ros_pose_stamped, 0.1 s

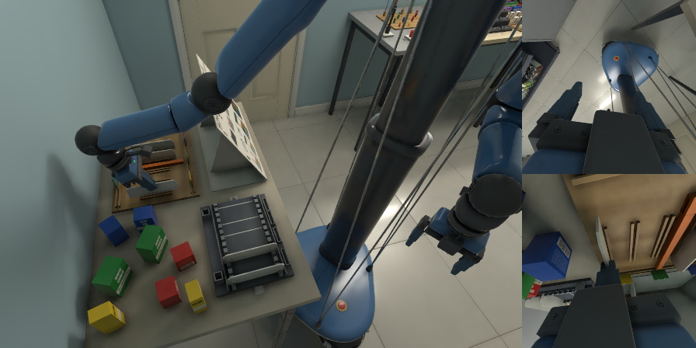R 431 -499 65, -33 22 -92, -55 -83 -1, 2. L 151 223 153, 0 0 -100, 0 -100 0, 94. Base. Camera 645 98 762, -51 -41 -76, -65 76 3
right_pose: {position: {x: 0.4311, y: -0.4993, z: 0.0655}, orientation: {x: -0.938, y: 0.281, z: 0.195, w: 0.061}}
right_gripper: {position: 0.0019}
left_pose: {position: {x: 0.1506, y: 0.2227, z: 0.1531}, orientation: {x: -1.000, y: 0.001, z: 0.000, w: 0.001}}
left_gripper: {position: 0.0940}
base: {forward: 0.0000, left: 0.0000, turn_left: 0.000}

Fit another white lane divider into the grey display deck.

right_pose: {position: {x: 0.4390, y: -0.4875, z: 0.0877}, orientation: {x: -0.958, y: 0.221, z: 0.174, w: 0.062}}
right_gripper: {position: 0.0000}
left_pose: {position: {x: 0.1504, y: 0.2230, z: 0.1531}, orientation: {x: -1.000, y: 0.001, z: 0.000, w: 0.000}}
base: {forward: 0.0001, left: 0.0000, turn_left: 0.000}
